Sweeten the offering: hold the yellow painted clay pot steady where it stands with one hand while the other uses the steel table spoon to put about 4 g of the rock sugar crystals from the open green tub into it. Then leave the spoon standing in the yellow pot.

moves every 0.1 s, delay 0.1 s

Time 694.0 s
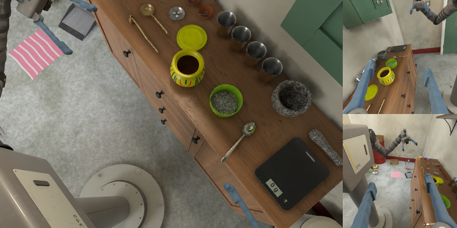C574 R521646244434531569565478573124e539689151 L443662358582529451443543430124e355700341

hold
R502502501499501500500 L501501500
R505505504498503500492 L503502501
R511512508496507501500 L506505502499499501500
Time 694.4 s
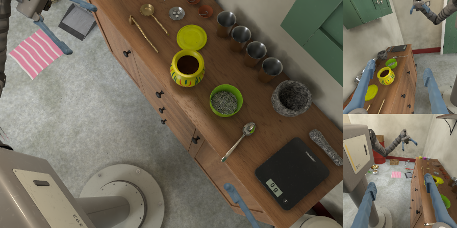C574 R522646244435531569566478572119e539689151 L443662358582529451443543430124e355700341

R517519513494511501493 L509508502498498502500
R524527518492514502500 L513512503497497502500
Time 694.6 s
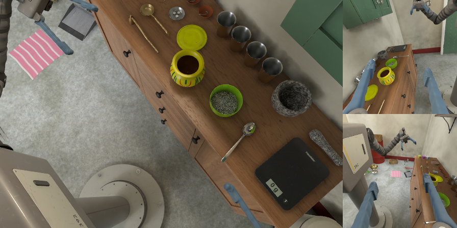C574 R524648245437533571569481570111e538689150 L444663359582529451443543430124e355700341

R529533522489517502492 L517516504497496503500
R533537525488519502500 L521520505497495503500
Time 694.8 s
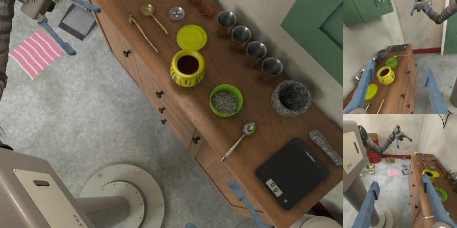C574 R528653249443535574574484565104e538689148 L447665359583529452444541428124e356702340

R534538526488521502493e497501497 L524523505496494504500
R534539527488521502500e498502500 L527525505495493504500
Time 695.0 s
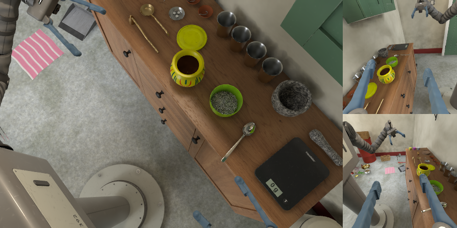C574 R533659253450540577581490558096e537689147 L450668360583530453445538426124e358703340

R534540527488522502493e500503503 L528526505495493504500
R533541528487521502500e503501506 L529527505495493505500
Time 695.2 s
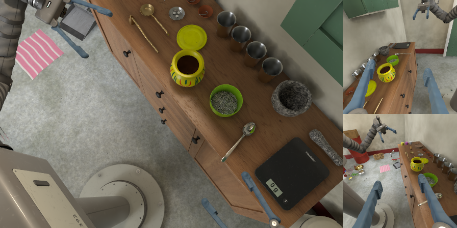C574 R538665257459545579587495548089e537689148 L455672361584530456447535423124e360705339

R532541528487522502492e504502509 L529527505495493505500
R530542529487521502500 L529526504495493505500
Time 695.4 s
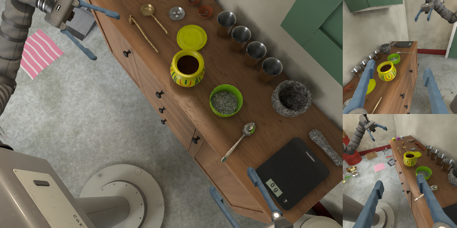C574 R544672262467550580592499538082e538689149 L459677362585531458449531420124e362707338

R528542529488522501493 L529526504495493504500
R526542530488521501500 L529527504495493504500e518513492
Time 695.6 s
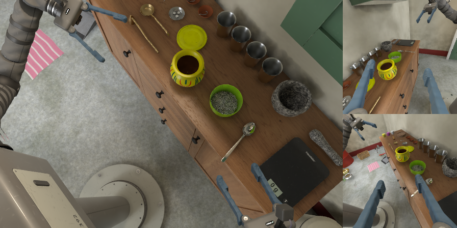C574 R549679267476556579596503527074e539690152 L464681363586533460451527417124e365709337

R524542530488521501492 L529527504495493505500e519513492
R521542529488521502500 L529527504495493505500
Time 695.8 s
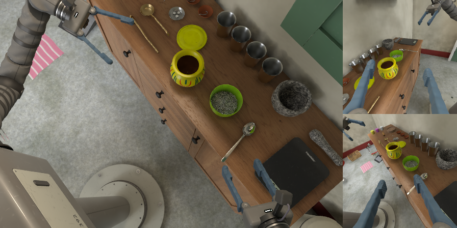C574 R553686272485561578599505515067e540691155 L469685363586533462454523415124e368711336

R518542528488522502493 L529526504496493505500
R514541527487522502500 L529527504495493505500
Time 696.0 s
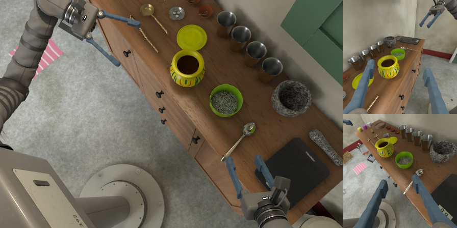C574 R556693277493566575600507503059e542692159 L474690364587535464456519412124e371713335

R512541526487522502492e507509536 L529527505495493504500
R510540524487521502500 L529527505495493504500
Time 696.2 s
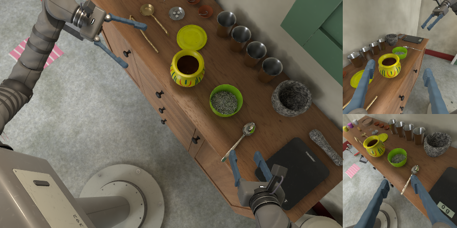C574 R559700281501572570599509490052e543693165 L479694365587536467459516410124e374714334

R507540522488521502493e508502533 L529527505495493505500
R504538519488521502500e513493529 L529527504495493505500
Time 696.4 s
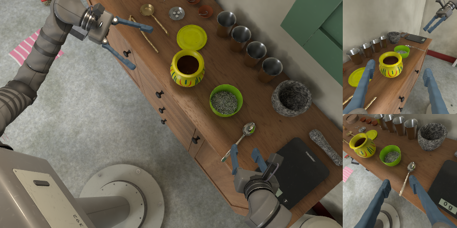C574 R560707285508577564597509478044e544694171 L484699366588537469462512408124e377715333

R502538516488521501493e516486527 L528526505495493505500
R501536512487521502500e517483528 L527525505496493504500
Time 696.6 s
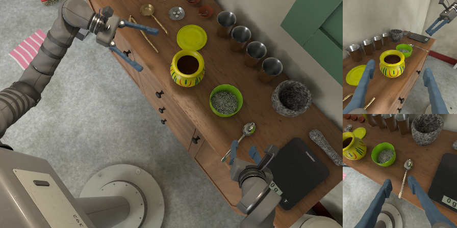C574 R561714289514581557594508466037e546692176 L489703367588539471465508406124e380717332

R500535509487520502494e519477529 L524523504496493504500
R500532506488519502500e520471528 L521520503497494503500
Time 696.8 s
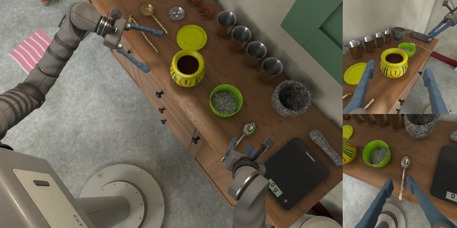C574 R561720291519585549589506454031e549689180 L493708367588540473469505405124e383718331

R499529504489518502500e519469527 L517516503497495503500
R500523502491515501500e515474523 L513512502
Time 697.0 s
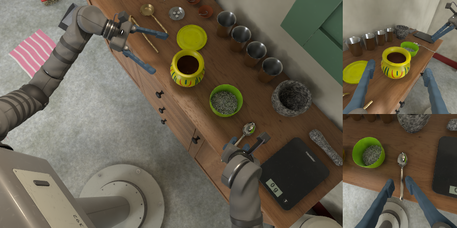C574 R561725292523588541583504444029e552684185 L497711368588541475472502404124e386718330

R500517501494511501500e510482518 L509509502499498502500
R500510500496507501500 L506505501
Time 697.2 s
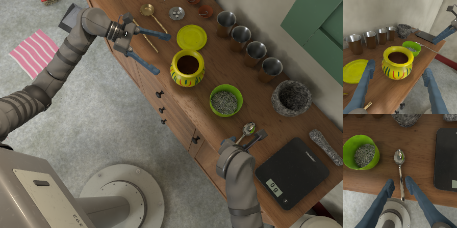C574 R561729292526590534578501437029e554680189 L499713368588542476473501404124e387719330

R500505499498503501497
L501501500
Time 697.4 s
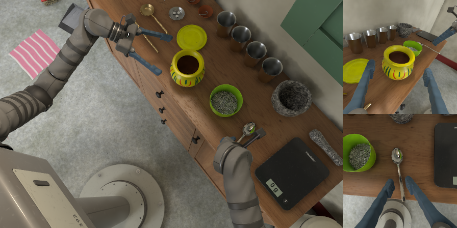C574 R561731292527591531575500434029e555679190 L500714369587542476474500403124e388719330

hold
hold
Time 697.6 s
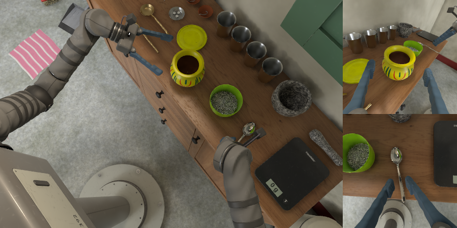C574 R561731292527591531575500434029e555679190 L500714369587542477474500403124e388719330

hold
hold
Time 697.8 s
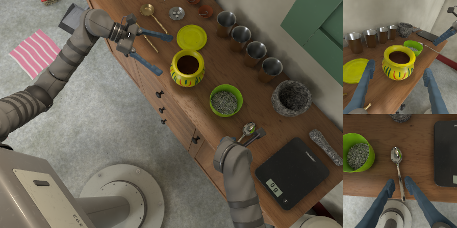C574 R561731292527591531575500434026e555679190 L500714369588542477474500403124e388719330

hold
R500503501 L504502499
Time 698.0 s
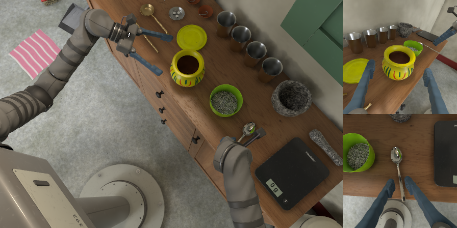C574 R561731292527591531575500434026e555679190 L500714369588542477474500403124e388719330

R501506502e502496502 L508505498
R503511503e503494502 L517509496
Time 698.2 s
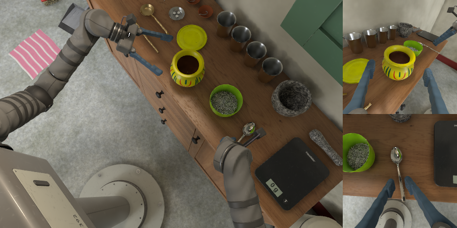C574 R561731292527591531575500434026e555679190 L500714368588542477474500403124e388719330

R505515504e504492503 L524514495
R506519504e503494503 L529516493
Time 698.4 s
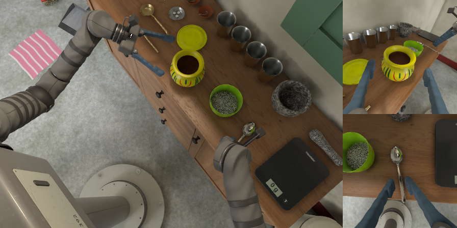C574 R561733293527591531575500434026e555678190 L503716368587542477474500403124e391719329

R505522504e502495504 L531516492
R505521504e501497504 L530513492
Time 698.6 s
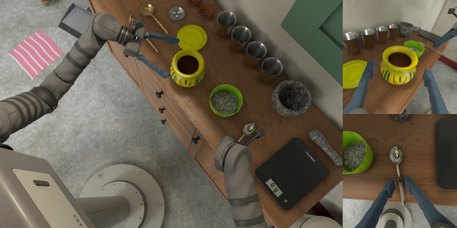C574 R562736294527591530575500434026e556677191 L508719367587542476474500403124e395720328

R503518503e501498503 L529509492500499500500
R502514502e501498502 L525506493
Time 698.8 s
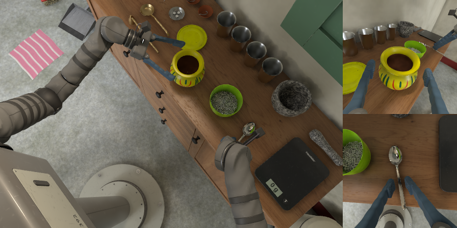C574 R563740294527592530575500434026e556676192 L513721366587542476474500403124e399720327

R501511501e501497502 L522504494
R501507500 L517503496
